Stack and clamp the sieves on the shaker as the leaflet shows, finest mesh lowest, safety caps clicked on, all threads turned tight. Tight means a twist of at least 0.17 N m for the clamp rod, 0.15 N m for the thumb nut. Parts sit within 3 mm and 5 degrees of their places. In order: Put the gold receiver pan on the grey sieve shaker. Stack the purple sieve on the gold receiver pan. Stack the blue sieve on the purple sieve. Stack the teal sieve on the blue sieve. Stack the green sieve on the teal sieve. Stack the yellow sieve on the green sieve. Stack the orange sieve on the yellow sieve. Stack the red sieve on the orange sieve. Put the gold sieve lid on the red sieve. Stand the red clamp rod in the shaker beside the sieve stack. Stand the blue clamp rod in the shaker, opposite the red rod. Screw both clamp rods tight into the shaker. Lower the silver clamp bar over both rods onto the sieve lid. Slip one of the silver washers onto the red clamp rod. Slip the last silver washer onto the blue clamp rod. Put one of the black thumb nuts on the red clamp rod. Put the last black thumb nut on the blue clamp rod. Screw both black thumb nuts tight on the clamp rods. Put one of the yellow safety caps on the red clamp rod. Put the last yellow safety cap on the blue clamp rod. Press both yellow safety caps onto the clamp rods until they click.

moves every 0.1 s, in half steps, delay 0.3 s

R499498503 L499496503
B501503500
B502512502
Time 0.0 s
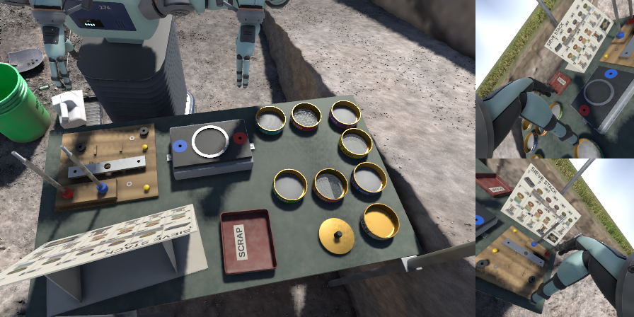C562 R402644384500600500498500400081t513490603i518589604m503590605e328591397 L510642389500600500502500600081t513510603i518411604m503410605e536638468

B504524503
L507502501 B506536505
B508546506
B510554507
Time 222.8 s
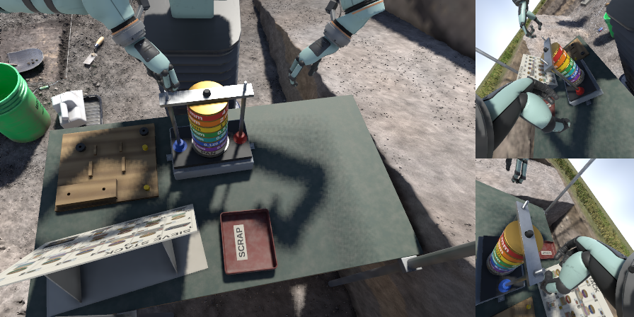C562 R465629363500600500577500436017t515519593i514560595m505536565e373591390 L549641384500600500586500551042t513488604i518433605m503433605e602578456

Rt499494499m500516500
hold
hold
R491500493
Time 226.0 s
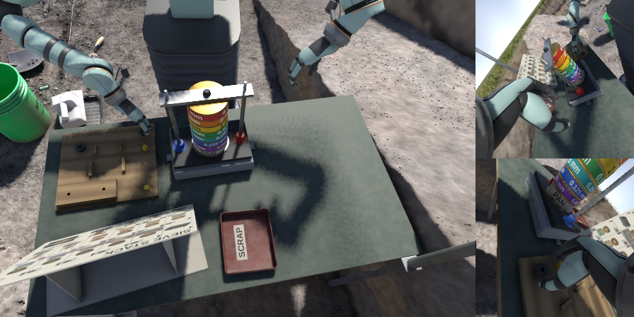C562 R431703383501600500577499437045t513510605i517567606m504567605e350632426 L548641384500600500586500551042t513488604i518433605m503433605e602578456

hold
hold
hold
R500498500
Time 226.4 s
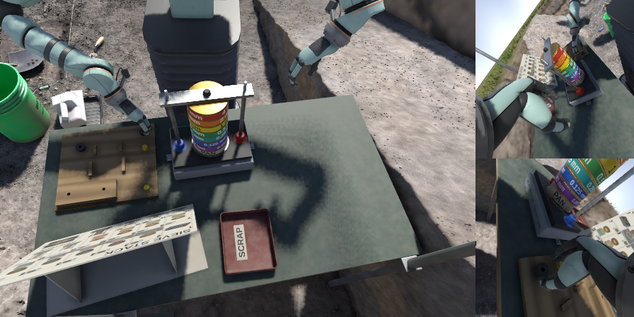C562 R431703383500600500577499437041t513512605i517565605m504566605e350632426 L548641384500600500586500551042t513488604i518433605m503433605e602578456

hold
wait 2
R499510503t500503500i500499500m500499500
R500524504501500502500t500507499i500496500m500498500
R502530504t500501500i500499500m500499500
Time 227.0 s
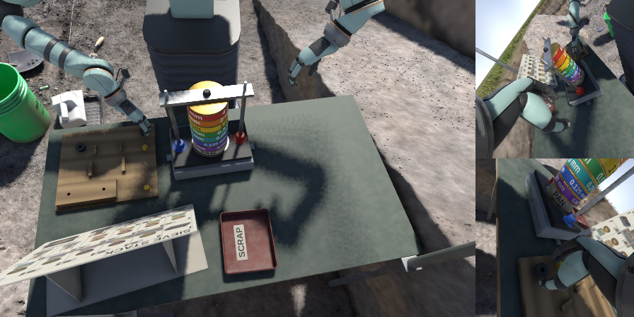C562 R431703383500600500577499437042t513512605i517566605m504567605e350632426 L548641384500600500586500551042t513488604i518433605m503433605e602578456

R499528503t500506499i500496499m500497499
R499516503t500501500i500499500m500498500
Rt500504500i500497500
Rt500498500i500501500m500499500
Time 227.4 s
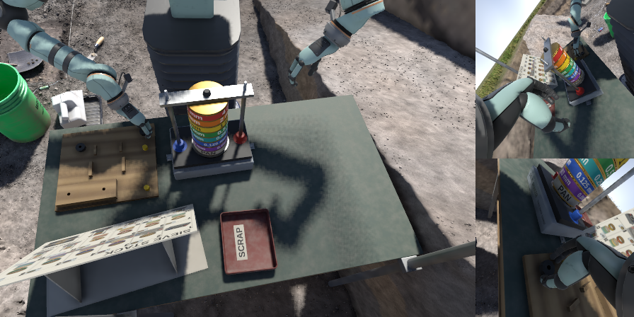C562 R431709383500600500577500437037t513515604i517564605m504565605e351635427 L548641384500600500586500551042t513488604i518433605m503433605e602578456

Rt500501500i501498500m500498500
Rt500504500i500496500m500495500
Rt500504500
Rt500504500i500496500m500495500
Rt500501500i500499500m499500500
Rt501507498i500495499m500499499
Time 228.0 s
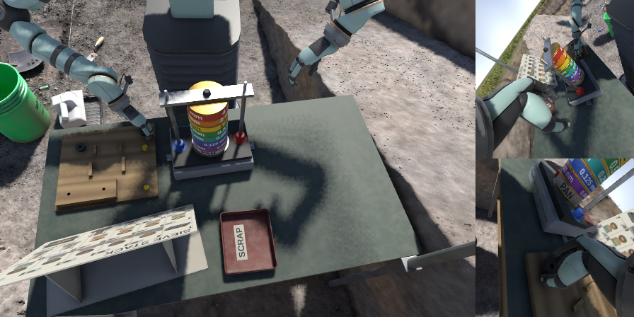C562 R431710383500600500577500437030t513519604i518561605m504561605e352637427 L548641384500600500586500551042t513488604i518433605m503433605e602578456

Rt501513497i500491498m500497499
Rt501515496i500490498m500496499
Rt500509498i500492498
hold
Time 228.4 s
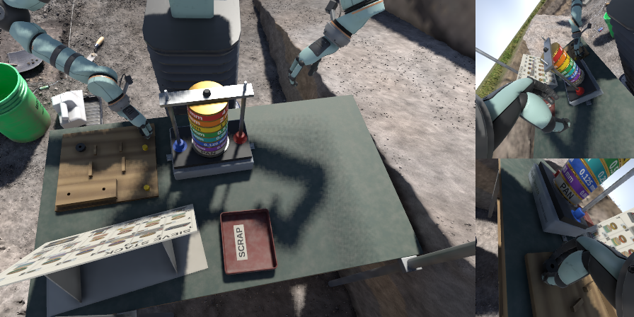C562 R431710383500600500577500437025t513522604i518559605m503558605e352637427 L548641384500600500586500551042t513488604i518433605m503433605e602578456

hold
Rt501509498
R500496500
R500480500
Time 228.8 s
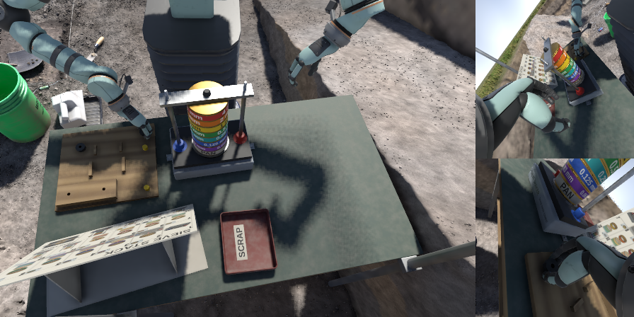C562 R431710383500600500577500437023t513523604i518558605m503558605e352637427 L548641384500600500586500551042t513488604i518433605m503433605e602578456

R499458503
R499432503
R501410502
R501398502t501512497i499492498
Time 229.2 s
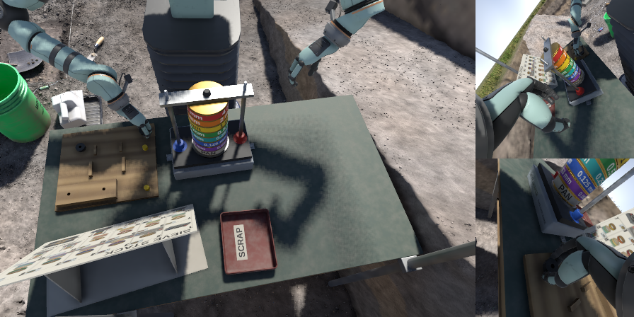C562 R431707383500600500577500437023t513522604i518558605m503558605e352636427 L548641384500600500586500551042t513488604i518433605m503433605e602578456

R499394498t501513496i499491498m500496499
R503396486t501515496i499490498
R507404471
R512426445i500489497m501495498
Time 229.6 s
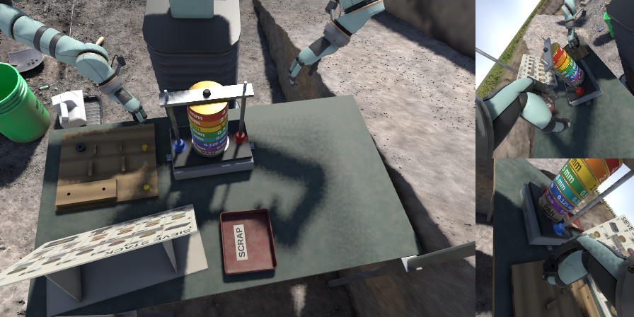C562 R431688383499600500577500436023t513522604i518558605m503557605e348625425 L548641384500600500586500551042t513488604i518433605m503433605e602578456

R516450419
R518470403
R519484401
R521490400
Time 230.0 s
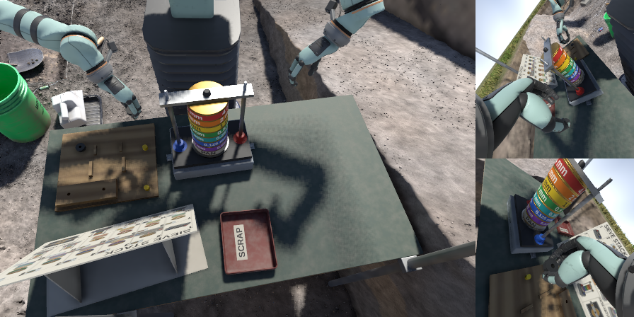C562 R433670374499600500577501437022t513523604i518558605m503557605e347613418 L548641384500600500586500551042t513488604i518433605m503433605e602578456

R523490401
R532484406
R545474416
R563462439
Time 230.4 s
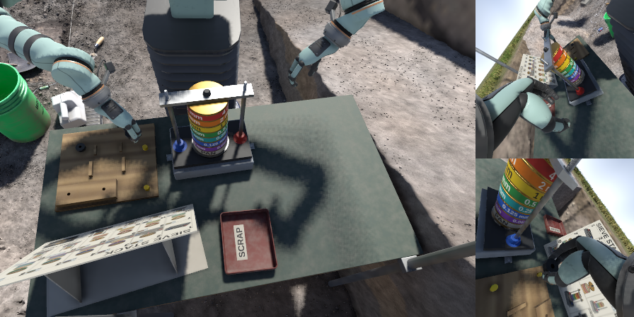C562 R438667351500600501577501437022t513523604i518557605m504557605e356613406 L548641384500600500586500551042t513488604i518433605m503433605e602578456

R578452465
R585446495
R584444519t502513497i499491498m500496499
R580444536t502510497i499493498m500497499
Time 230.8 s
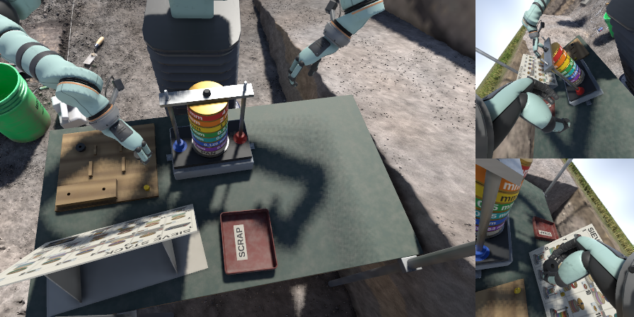C562 R449660335500600501577501437022t513523604i518557605m504557605e370612394 L548641384500600500586500551042t513488604i518433605m503433605e602578456

R577444543t502511497i499492498
R576446551t502513496m500496499
R574446556t501515496i499490497
R572446557i499489497m500495499
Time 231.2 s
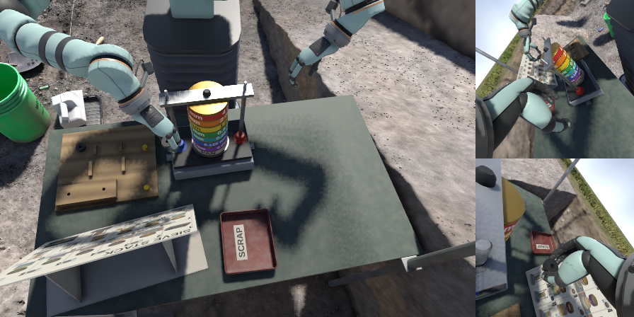C562 R468648339499600500577501437023t513522604i518558605m504557605e382607387 L549641384500600500586500551042t513488604i518433605m503433605e602577456

R570448557t501515496
R571448559
R571448559
R571448559
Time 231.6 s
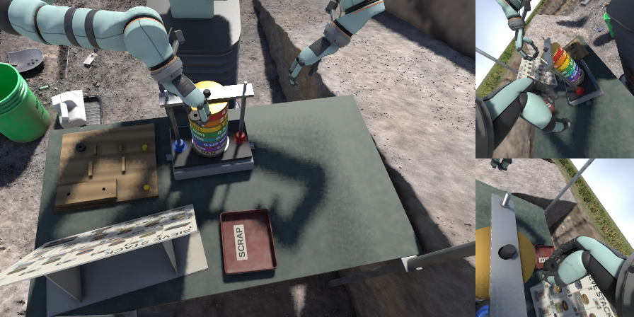C562 R485637351499600500577501437022t514523604i518558605m503557605e393599382 L549641384500600500586500551042t513488604i518433605m503433605e602578456

R570452557
R564470553
R554492546t501513497i500491498m500496499
R535514531t501515496i500490498
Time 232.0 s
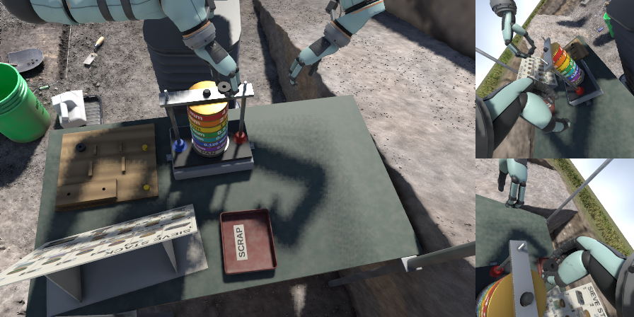C562 R500627364499600500577501436022t514523604i518558605m503557605e406590380 L549641384500600500586500551042t513488604i518433605m503433605e602578456

R514528513t500510497i499493498m500497499
R500520506
R497504503i499492498
hold
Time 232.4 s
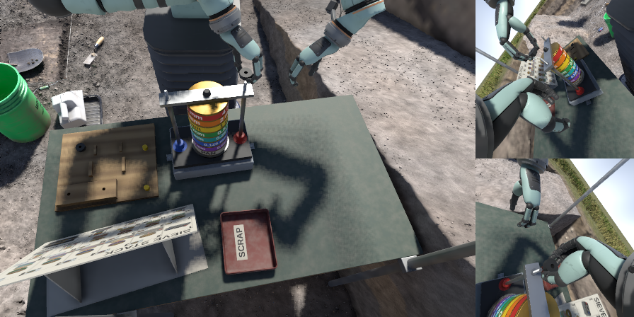C562 R511627372499600500577501436022t514523604i518558605m503557605e418586381 L549641384500600500586500551042t513488604i518433605m503433605e602578456

hold
hold
hold
R496498502
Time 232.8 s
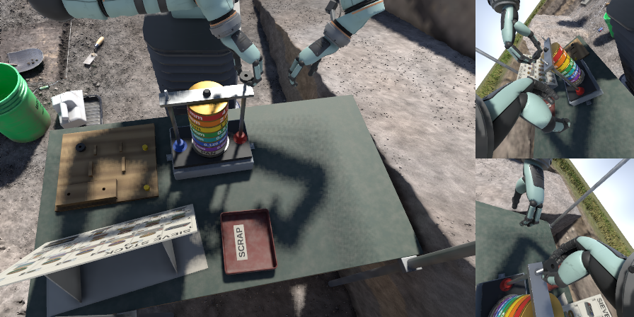C562 R511629372499600500577500437023t513522604i517558605m503557605e419588381 L548641384500600500586500551042t513488604i518433605m503433605e602578456

R494498502
hold
hold
hold
R499500503
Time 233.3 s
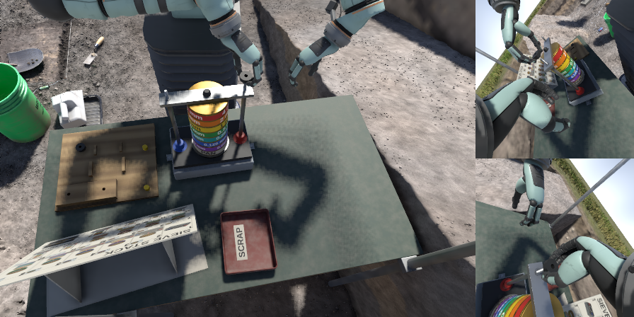C562 R511629372499600500577500437023t513522604i517558605m503557605e418588381 L549641384500600500586500551042t513488604i518433605m503433605e602578456

R501504502
R501504502
hold
R497502503
R497506503
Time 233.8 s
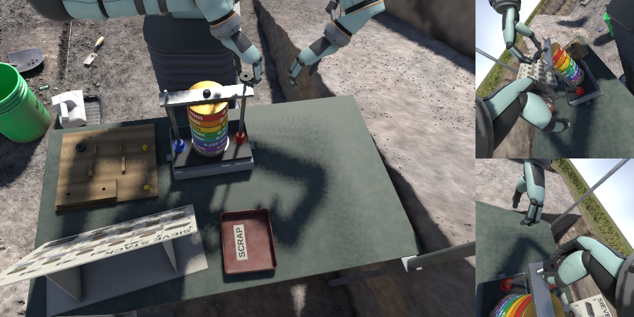C562 R511630372499600500577501437023t513522604i517558605m503557605e418589381 L549641384500600500586500551042t513488604i518433605m503433605e602578456

R497508503
R496508502
hold
R499498503
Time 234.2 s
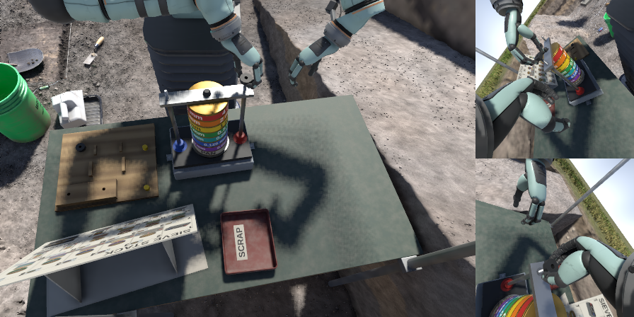C562 R511631372499600500577500437023t513522604i517558605m503557605e419590381 L549641384500600500586500551042t513488604i518433605m503433605e602578456

hold
hold
R496504502
R496512502
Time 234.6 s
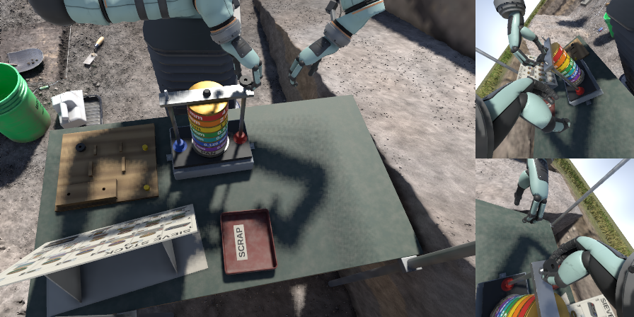C562 R511633372499600500577501437023t513522604i517558605m503557605e419590381 L549641384500600500586500551042t513488604i518433605m503433605e602578456

R499514503
R499514503t500508498i500495499
Rt500503500i500498500m500499500
Rt500499500i500501500m500501500
